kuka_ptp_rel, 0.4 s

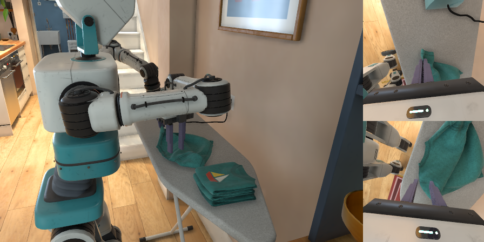R joints 96 10 -97 105 -86 83 -13, 354 23 946, 0 1 -100, 95 30 0, 40. L joints 112 69 -117 139 79 -76 -18, 355 258 947, 20 0 -98, 98 2 20, 3. Torso joints 388. Base. Camera 85 -860 1434, 29 88 -38, 95 -30 2

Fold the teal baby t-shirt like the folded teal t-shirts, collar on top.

R: PTP_REL {A1 -0.55, A2 2.46, A3 -0.22, A4 0.67, A5 -0.48, A6 0.43, A7 -15.17}
L: GRIP(1.1)
